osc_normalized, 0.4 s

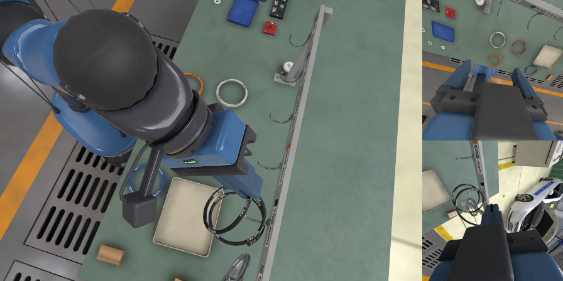R 682 -484 411, 67 -18 -72, 74 3 68, 5. L 653 -76 396, 0 0 -100, 0 -100 0, 94. Camera 629 -555 747, -2 34 -94, 98 20 5

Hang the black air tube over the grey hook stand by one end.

[0.006, 0.002, -0.236, -0.052, 0.009, 0.001, 1.00, 0.000, 0.000, 0.000, 0.000, 0.000, 0.000, -1.00]
